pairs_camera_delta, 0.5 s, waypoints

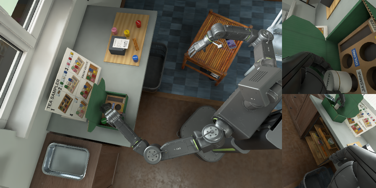R 380 -271 1254, 10 30 95, -94 34 -1, 81, tips 13 -10 103, 18 89 104, 3 90 105, -11 90 102, -24 88 86. L -229 117 1230, -30 43 85, 37 88 -31, 35, tips 13 -16 104, 20 -64 105, 6 -63 105, -8 -36 47, -18 -35 42. Base. Camera 2095, -10 -29 -95

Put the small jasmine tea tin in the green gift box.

R: position x=+0 y=+0 z=+0 thumb thumb_x=+0 thumb_y=+0 thumb_z=+0 index index_x=+0 index_y=+0 index_z=+0 middle middle_x=+0 middle_y=+0 middle_z=+0 ring ring_x=+0 ring_y=+0 ring_z=+0 little little_x=+0 little_y=+0 little_z=+0 | L: position x=-11 y=+6 z=+25 rotation rx=-0.5 ry=+0.1 rz=+0.0 grip=-15 thumb thumb_x=+1 thumb_y=-17 thumb_z=-4 index index_x=-1 index_y=+10 index_z=-2 middle middle_x=+0 middle_y=+8 middle_z=-2 ring ring_x=+0 ring_y=+0 ring_z=+0 little little_x=+0 little_y=+0 little_z=+0 | base forward=+0 left=+0 turn_left=+0.0
